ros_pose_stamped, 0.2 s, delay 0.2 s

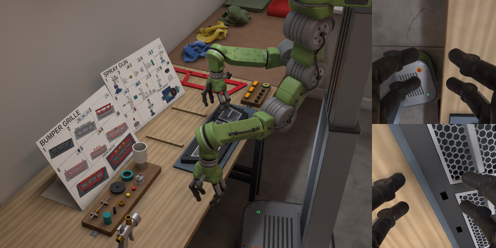R 389 -131 82, -1 1 -100, -80 60 2, 60, tips 18 -38 146, 18 38 146, -18 38 147, -18 -39 146. L 346 481 117, 0 0 -100, 96 -27 0, 29, tips 18 23 146, 18 -23 146, -18 -23 146, -18 23 146. Base. Camera 225 1590 1209, 14 -80 -58, -99 -17 0
right_pose: {position: {x: 0.3895, y: -0.1309, z: 0.0822}, orientation: {x: 0.449, y: -0.893, z: -0.007, w: 0.004}}
right_gripper: {position: 0.0596}
right_thumb: {thumb_x: 0.0183, thumb_y: -0.0380, thumb_z: 0.1464}
right_index: {index_x: 0.0184, index_y: 0.0376, index_z: 0.1465}
right_middle: {middle_x: -0.0184, middle_y: 0.0381, middle_z: 0.1466}
right_ring: {ring_x: -0.0184, ring_y: -0.0386, ring_z: 0.1464}
left_pose: {position: {x: 0.3464, y: 0.4809, z: 0.1170}, orientation: {x: 0.796, y: 0.606, z: 0.000, w: 0.000}}
left_gripper: {position: 0.0294}
left_thumb: {thumb_x: 0.0184, thumb_y: 0.0225, thumb_z: 0.1463}
left_index: {index_x: 0.0184, index_y: -0.0229, index_z: 0.1464}
left_middle: {middle_x: -0.0184, middle_y: -0.0230, middle_z: 0.1463}
left_ring: {ring_x: -0.0184, ring_y: 0.0228, ring_z: 0.1464}
base: {forward: 0.0000, left: 0.0000, turn_left: 0.000}

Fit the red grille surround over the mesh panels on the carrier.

right_pose: {position: {x: 0.4233, y: -0.2267, z: 0.0824}, orientation: {x: 0.291, y: -0.957, z: 0.000, w: 0.006}}
right_gripper: {position: 0.0599}
right_thumb: {thumb_x: 0.0183, thumb_y: -0.0382, thumb_z: 0.1464}
right_index: {index_x: 0.0184, index_y: 0.0377, index_z: 0.1465}
right_middle: {middle_x: -0.0184, middle_y: 0.0377, middle_z: 0.1466}
right_ring: {ring_x: -0.0184, ring_y: -0.0382, ring_z: 0.1463}
left_pose: {position: {x: 0.3462, y: 0.4811, z: 0.1168}, orientation: {x: 0.796, y: 0.606, z: 0.000, w: 0.000}}
left_gripper: {position: 0.0296}
left_thumb: {thumb_x: 0.0184, thumb_y: 0.0226, thumb_z: 0.1463}
left_index: {index_x: 0.0184, index_y: -0.0238, index_z: 0.1464}
left_middle: {middle_x: -0.0184, middle_y: -0.0237, middle_z: 0.1467}
left_ring: {ring_x: -0.0184, ring_y: 0.0235, ring_z: 0.1469}
base: {forward: 0.0001, left: 0.0001, turn_left: 0.000}
